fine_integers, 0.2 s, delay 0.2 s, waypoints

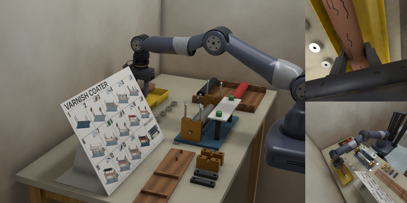R 738 -59 70, 1 1 -100, 100 -3 1, 39. Base. Camera 14 1480 705, 37 -85 -37, -92 -40 2
73848,-5879,6966,-22560,-21857,-166,3917,0,0,0

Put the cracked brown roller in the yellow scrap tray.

73883,-5857,2679,-22561,-21858,-173,4,-8,17,2
